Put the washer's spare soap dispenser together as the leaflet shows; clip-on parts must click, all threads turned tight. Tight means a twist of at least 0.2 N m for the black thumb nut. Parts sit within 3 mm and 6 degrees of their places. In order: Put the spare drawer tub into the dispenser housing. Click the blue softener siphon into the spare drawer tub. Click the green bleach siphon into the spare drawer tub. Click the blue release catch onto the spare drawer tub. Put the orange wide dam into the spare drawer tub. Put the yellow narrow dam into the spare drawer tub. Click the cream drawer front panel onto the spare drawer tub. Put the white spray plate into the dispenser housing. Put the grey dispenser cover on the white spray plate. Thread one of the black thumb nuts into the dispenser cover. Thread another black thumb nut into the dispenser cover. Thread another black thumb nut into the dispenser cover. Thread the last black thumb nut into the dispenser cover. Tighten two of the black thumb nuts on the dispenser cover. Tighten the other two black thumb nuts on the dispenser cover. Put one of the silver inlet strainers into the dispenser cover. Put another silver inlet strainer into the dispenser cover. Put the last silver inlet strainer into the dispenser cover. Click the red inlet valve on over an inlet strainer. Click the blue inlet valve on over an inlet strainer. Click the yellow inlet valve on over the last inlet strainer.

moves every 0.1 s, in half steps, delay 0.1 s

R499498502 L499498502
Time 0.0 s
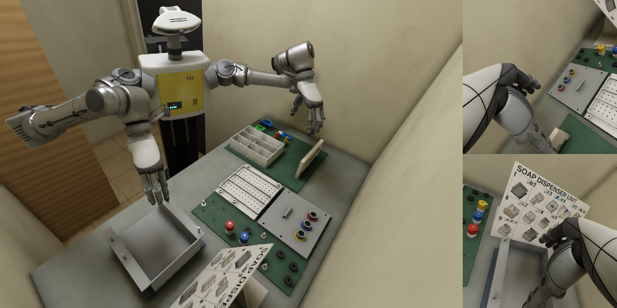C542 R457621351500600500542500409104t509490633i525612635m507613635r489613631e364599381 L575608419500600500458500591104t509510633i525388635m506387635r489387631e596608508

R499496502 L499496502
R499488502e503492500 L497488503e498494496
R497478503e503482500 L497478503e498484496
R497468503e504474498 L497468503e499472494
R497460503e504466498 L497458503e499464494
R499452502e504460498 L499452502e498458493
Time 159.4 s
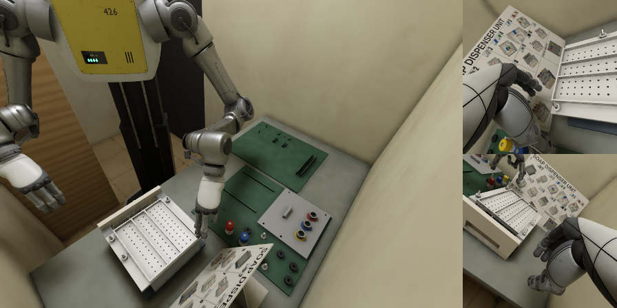C542 R384634341507600495581491441033t515526635i525575635m506576635r489576631e312626418 L499647340499600497495502600100t509507634i526391636m507391636r489456571e517617450

L644502537501428497500
L644500537501426497500
L644500537500428496500
L647504538500436496500
L647514538500446496500
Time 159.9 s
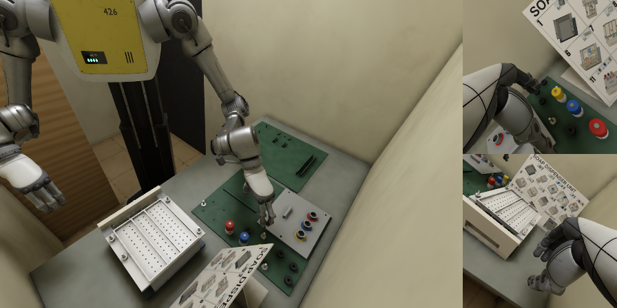C542 R384634341507600495581491441033t515526635i525575635m506576635r489576631e312626417 L538648350501600497437503577104t509510633i526388635m507387636r489456571e514619456

L646536536500462496500
L641562536501480497500e526482511
L628580534e529480511
L610582531e522486502
L573560521498498496500e511494496
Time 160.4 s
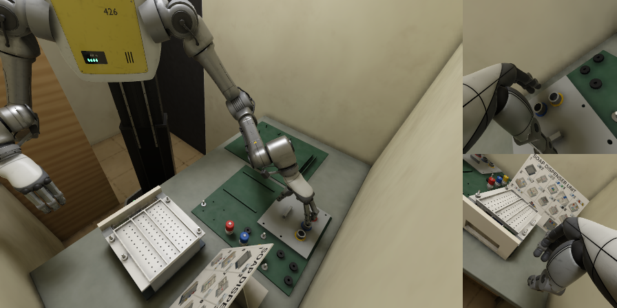C542 R384634341507600495581491441033t515526635i525575635m506576635r489576631e312626418 L573664358501600498424502565104t509510633i526388635m507387636r489456571e520615458

L536532512e504498495
L512512505
hold
hold
hold
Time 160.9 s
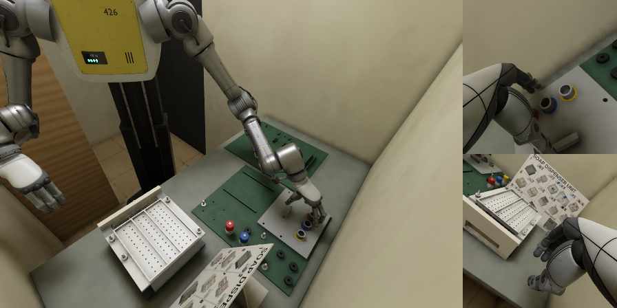C542 R384634341507600495581491441033t515526635i525575635m506576635r489576631e312626417 L578668360503600498424504564104t509510633i526388635m507387636r489456571e521615458

hold
hold
L496498500
L494498501
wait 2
L498496501
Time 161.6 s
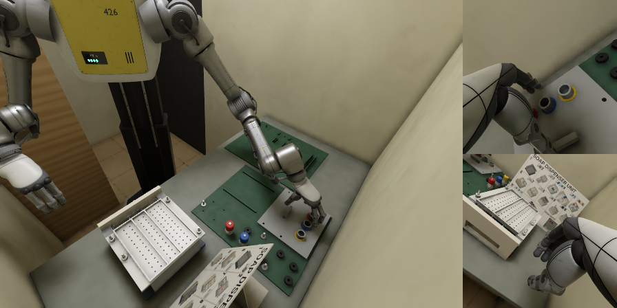C542 R384634341507600495581491441033t515526635i525575635m506576635r489576631e312626417 L578669359503600498424504564104t509510633i526388635m507387636r489456571e520615458

hold
L498500501
L498508501500502500500
L499520503
L499534503
L498536501
L498526501
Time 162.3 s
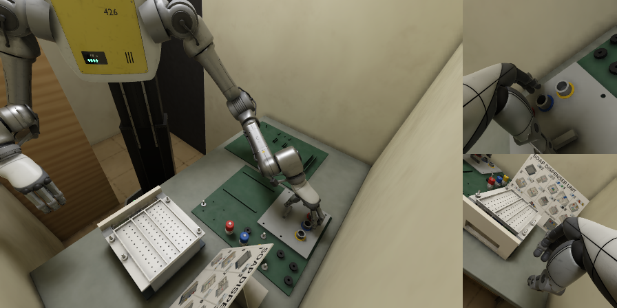C542 R384634341507600495581491441033t515526635i525575635m506576635r489576631e312626417 L578675359502600498424503565104t509510633i526388635m507387636r489456571e519616456

L497514504
L496504502500500500500
hold
hold
hold
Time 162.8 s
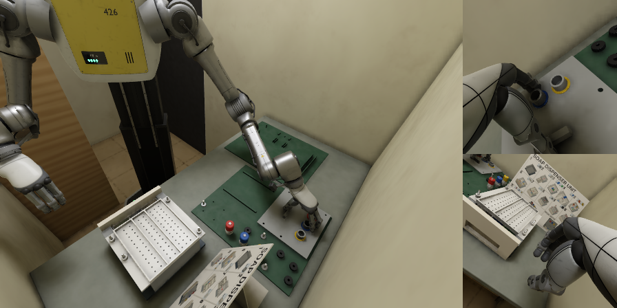C542 R384634341507600495581491441033t515526635i525575635m506576635r489576631e312626417 L578677359502600498424503565104t509510633i526388635m507387636r489456571e518617456

Lt501495501i500506501m500504500
Lt501493501i500507501m500505500
Lt500498500i500506500
Li500499500m500504500
Lm500504499
Lt500496501i500503501m500499500
Lt500485502i499509501m500504500r500500499
Lt501473503i499514502m500510501r500500497
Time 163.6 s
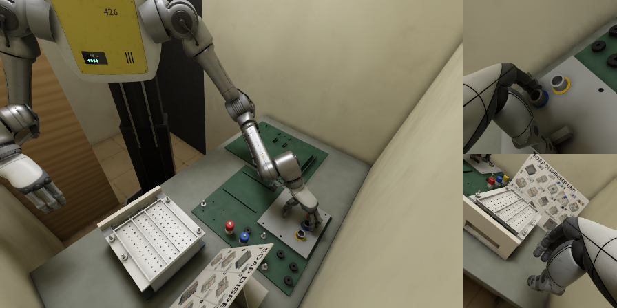C542 R384634341507600495581491441033t515526635i525575635m506576635r489576631e312626417 L578677359502600498424503565098t509507633i526393635m507392635r489456571e518617456

Lt501467502i499517502m499516500r500500497
L498494501t501468502m500515500r500500497
L498486501t501469501i498518502m500515500r500500497
L498470501t500469501r500500497
L493438504t500469501m501515500r500500497
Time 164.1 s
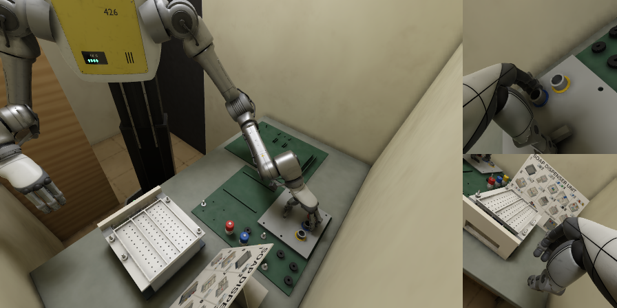C542 R384634341507600495581491441033t515526635i525575635m506576635r489576631e312626417 L578675359502600498424503565094t510504634i527394635m506394635r489456565e519616456

L482406508t500469501r500499497
L453386514t500469501r500499497
L419384519t500469501
L387402523t500470501i497518502r500499498e486506533
L366426521t500470501e471516523
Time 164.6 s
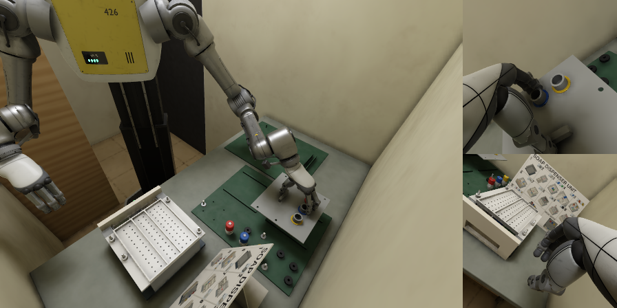C542 R384634341507600495581491441033t515526635i525575635m506576635r489576631e312626417 L563649363503600497424504565094t510504634i527394635m506394636r489455561e519616465

L355456514t500469501r500498499e456528508
L352482504t500470501e447536495
L350496493t500470501i496518502m501515500e439536481
L352498484501502502500t500470501e436536467
L355498473t500470501e435534452
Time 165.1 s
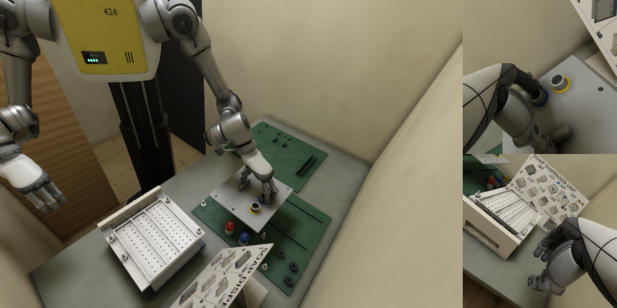C542 R384634341507600495581491441033t515526635i525575635m506576635r489576631e312626417 L525644363503600497424504565094t510504634i527394635m506394636r489453560e504624465

L354498464501502502500t500469501e433530441
L356498454501504502500t500470501e431524428
L361498446t499470501e429520420
L366498439t499470501m502515500e428514414
L369496433501502502500t499470501e426506411
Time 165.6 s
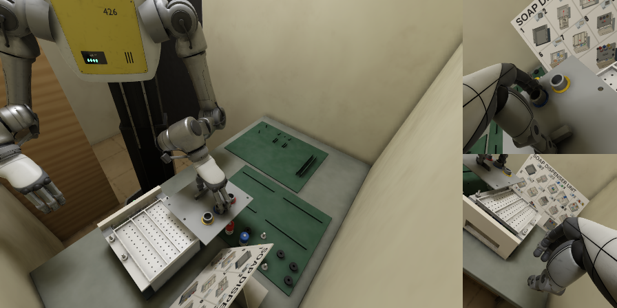C542 R383634341507600495581491441033t515526635i525575635m506576635r489576631e312626417 L488644350503600497425504566094t510504634i527394635m507394636r489453560e486631447

L374496425501504502500t499470501e427498408
L381498424t499470501e429492409
L397498429t499470501e438486420
L416500439t499470501e448484435
L447508461499502503500t499470501
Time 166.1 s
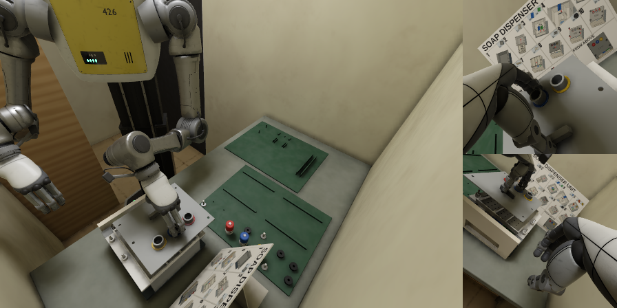C542 R383634341507600495581491441033t515526635i525575635m506576635r489576631e312626418 L459645331503600498426504567094t510504634i527394635m507394636r489453560e468628425

L474516482t499470501
L494512497498502501500t499470501
Lt499470501
Lt499470501
L501498502t499470501
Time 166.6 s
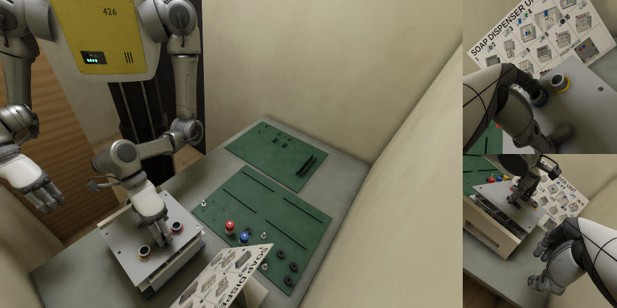C542 R383634341507600495581491441033t515526635i525575635m506576635r489576631e312626418 L455647328503600498427504568094t510504634i527394635m507394636r489453560e466628423

Lt499470501
L504498503t499470501
L506498506502498499500t499470501i496519502
L506500506t499470501
L502502504t499470501
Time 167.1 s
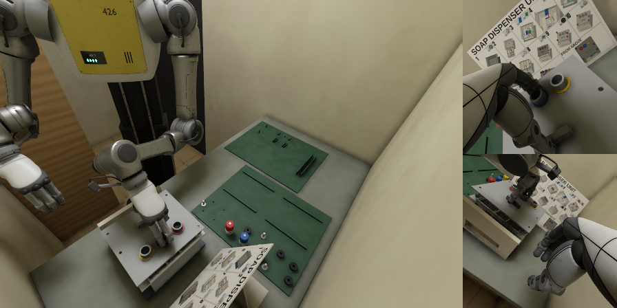C542 R383634341507600495581491441033t515526635i525575635m506576635r489576631e312626418 L456647328503600499426503567094t510504634i527394636m507394636r489453560e466628423

L501506502t499470501
L501508502t498470501
L501510502t498470501
L501510502t498469501i496518501
Lt498469501m502514500
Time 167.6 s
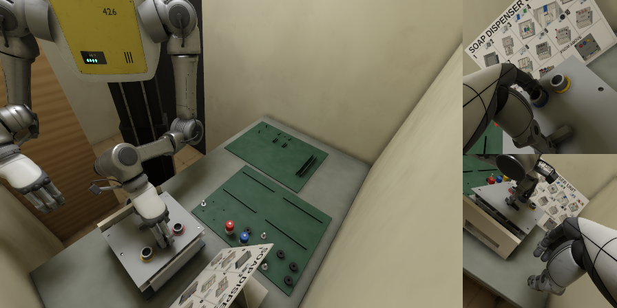C542 R383634341507600495581491441033t515526635i525575635m506576635r489576631e312626418 L456650328503600499426503567094t510505634i527394636m507394636r489453560e466628424

L502500504t498469501
Lt498469501
Lt498470501
Lt498470501
Lt498470501
L502496504t498469501
Lt498469501
L504498503t498470501
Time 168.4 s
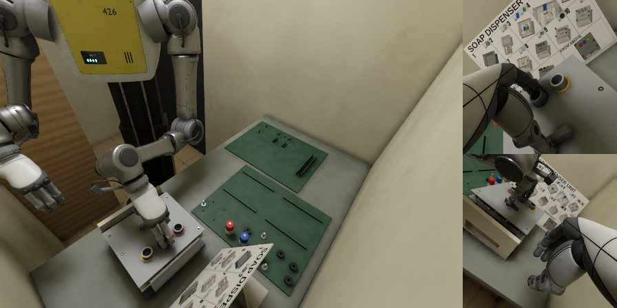C542 R383634341507600495581491441033t515526635i525575635m506576635r489576631e312626418 L456651329503600499426503567094t510505634i527394635m507394636r489453560e467628425

Lt498470501
Lt498470501
Lt498469501
L502500504t498469501
L502506504t498469501m502514500
L501510502t498469501
L501510502t498469501
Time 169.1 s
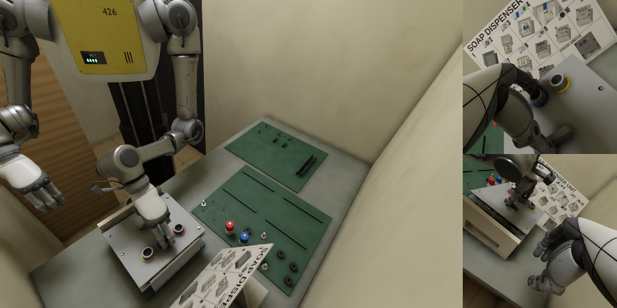C542 R383634341507600495581491441033t515526635i525575635m506576635r489576631e312626418 L456652329503600499426503567095t510505634i527394635m507394636r489453560e467628425

L501508502t498469501
Lt498469501
Lt498469501
L502498504t498469501
Lt498469501
Lt499485501i498509501m501507500
Lt500501500i500501500m500501500
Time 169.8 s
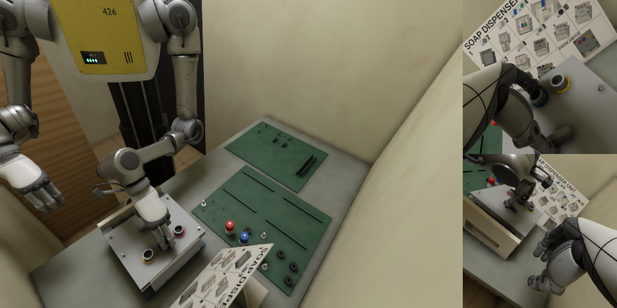C542 R383634341507600495581491441033t515526635i525575635m506576635r489576631e312626418 L456654328503600499426503567098t509507633i527394635m507394636r489453560e467629425

Li500499500m500499500
hold
L502492504t500499500i499499500m500499500
L501482502t500500501m500499500
L501472502t500503500i499496500m500495500
L501468502i499497501r500502505
L499476503i499497500r500503507
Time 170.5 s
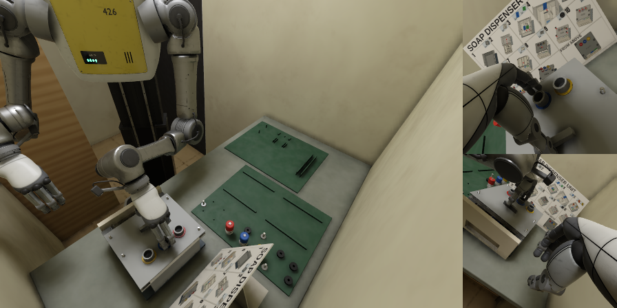C542 R383634341507600495581491441033t515526635i525575635m506576635r489576631e312626418 L456650329503600499426503567104t509509633i526389635m507389636r489453561e466628424

L499488503r500503507
Lr500501505
Lr500500504
hold
Lm500501500
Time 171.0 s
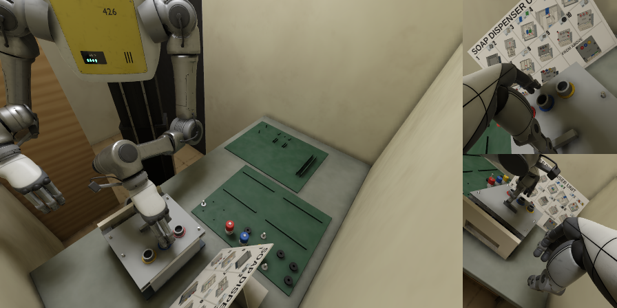C542 R383634341507600495581491441033t515526635i525575635m506576635r489576631e312626418 L456647329503600499426503567104t509510633i526388635m507388636r489456570e466628424

Li497500500m499516499
Li494500500m498547484
Li492500499m499559458
Lm501540451
Lm501515466
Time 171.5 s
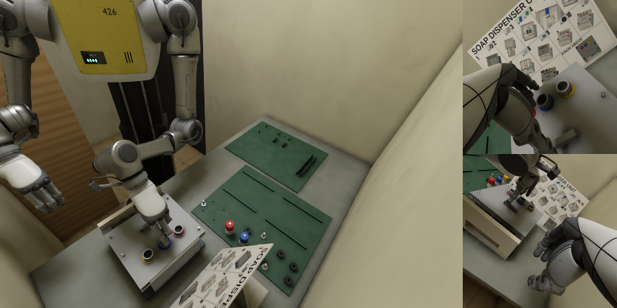C542 R383634341507600495581491441033t515526635i525575635m506576635r489576631e312626418 L456647329503600499426503567077t509510633i518388634m505446604r489456571e466628424

Li499500500
Lm500501495
hold
hold
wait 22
L501486502t501496501i500506501
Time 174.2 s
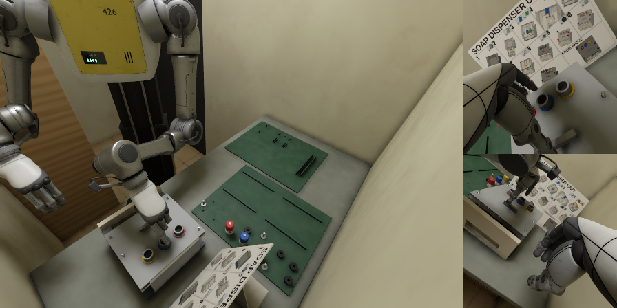C542 R383634341507600495581491441033t515526635i525575635m506576635r489576631e312626418 L456647329503600499426503567074t509510633i516388634m506453580r489456571e466628424

L502478504t501493501i500510501
L503482505t502491501i500511501
L504492511t502490500i500510500e509500500
L510496535t502490500i500510500
L521498566t502491500i500510500
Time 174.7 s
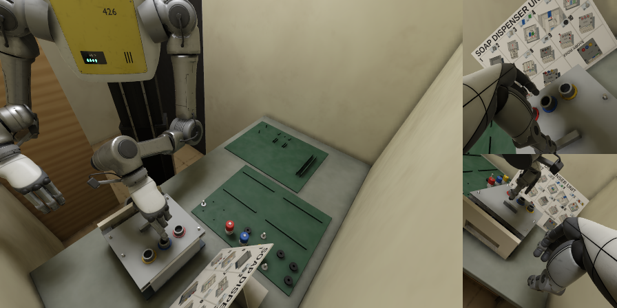C542 R383634341507600495581491441033t515526635i525575635m506576635r489576631e312626418 L457644330503600499426503567054t511498634i516403635m506453580r489456571e467629425

L538498598t502491500i500510500
L559500616t502490500i500510500e544520601
L587500608502502499500t502490500i500510500e566510603
L613500581503506501500t502491500i500506500e580498591
L633500539503512501500t501492500i499505500e592486563
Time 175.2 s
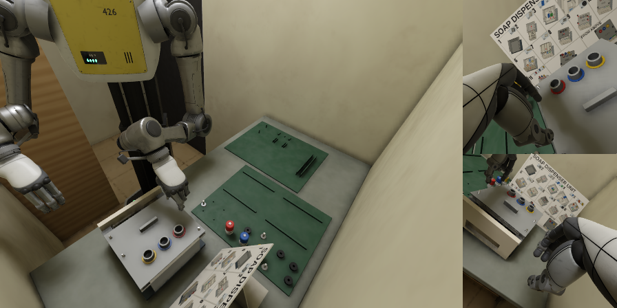C542 R383633341508600495581491442033t515526635i525575635m506576635r489576631e312626418 L472644355503600498427504568030t513483634i517419635m506453580r489456571e481632450

L640500501501516502500t501497500i500501500e601478534
L638498469500516500500t500497499i501509499r500500499e600470504
L636498448500518500500t500501500i500502500r500500501
L629496431500518500500t500498500i499501500r500500501
L622496423498518501500t500494499i500505499r499500500
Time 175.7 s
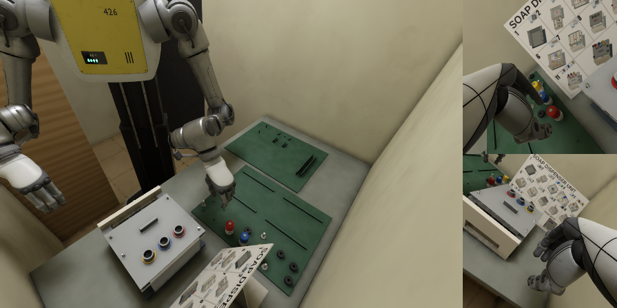C542 R384634341507600495581491441033t515526635i525575635m506576635r489576631e312626417 L508645350502600500438501579022t514477634i517425635m506453580r489456571e506624451

L618496416498518501500t501483497i502517496m500500497r500500497
L618502412498520501500t500500501i500499500m500500501r500501500
L614520408497520499500r500500501
L609542403497518499500t499507501m500500502
L603572405497516499500
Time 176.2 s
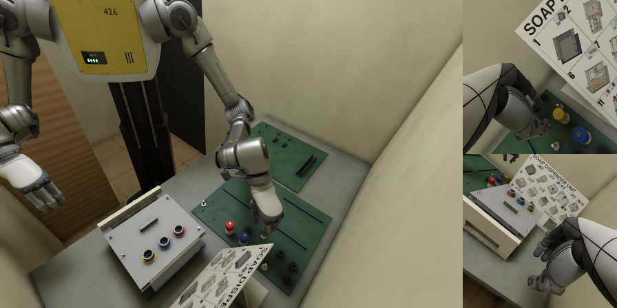C542 R384634341507600495581491441033t515526635i525575635m506576635r489576631e312626418 L539648327500600500453500589017t515473634i517426635m506453580r489457571e521611433

L594592409497516499500
L573596430497512499500
L549584452497508499500
L523556476498504496500
L505528493
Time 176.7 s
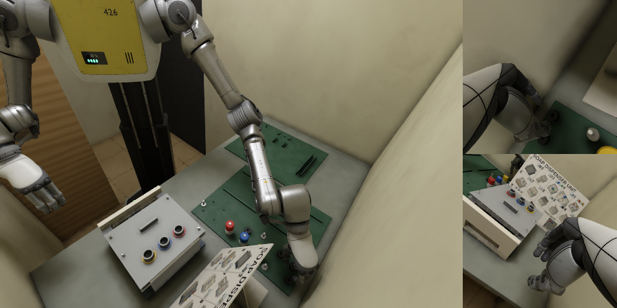C542 R384634341507600495581491441033t515526635i525575635m506576635r489576631e312626418 L559671308498600501464498593019t515474634i517425635m507453580r489456571e519602410

L496510502
hold
hold
hold
hold
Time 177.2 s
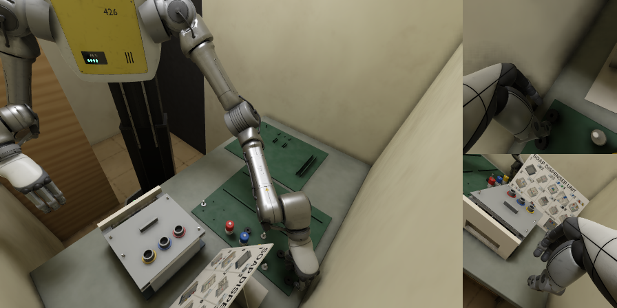C542 R384634341507600495581491441033t515526635i525575635m506576635r489576631e312626418 L560673307500600500464500593019t515474634i517425635m507453580r489456571e518602410

L496498502
L494498501
hold
hold
hold
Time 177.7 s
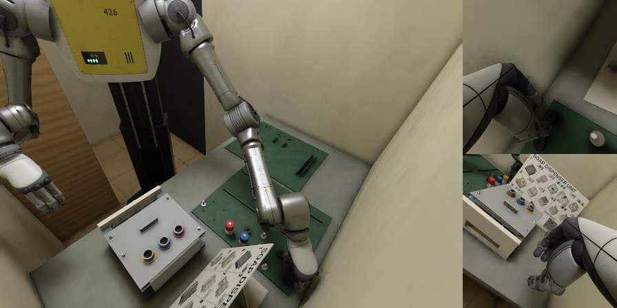C542 R384634341507600495581491441033t515526635i525575635m506576635r489576631e312626418 L559673307500600500464500593019t515474634i517425635m507453580r489456571e518602410

L496502502
L496510502498502501500
L498524501
L498532501
L498528501
L497516504
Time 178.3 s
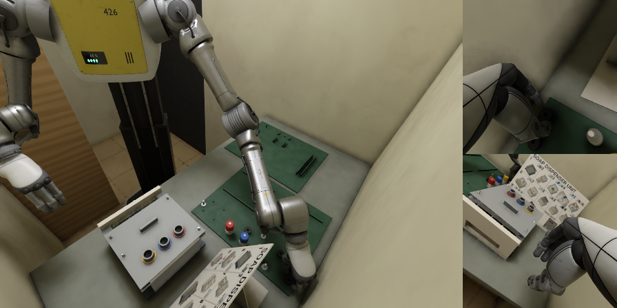C542 R384634341507600495581491441033t515526635i525575635m506576635r489576631e312626418 L559679307499600500465500594019t515474634i517425635m507453580r489456571e515602406

L497506504
hold
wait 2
Lt500499500
Lt501496500i500503500
hold
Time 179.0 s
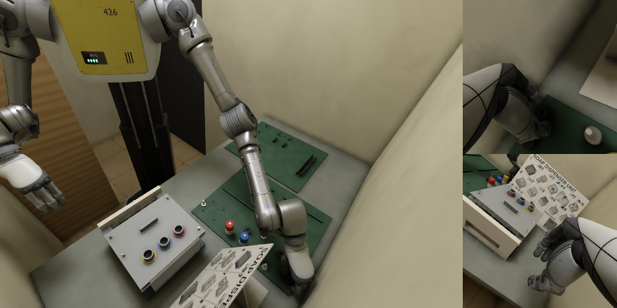C542 R384634341507600495581491441033t515526635i525575635m506576635r489576631e312626418 L559681307500600500465500594018t515473634i517425635m507453580r489456571e515602406

Li499503500
Lt500497500i499504500
Li500504500
Lt500497501i500505500
L497498504i500506500
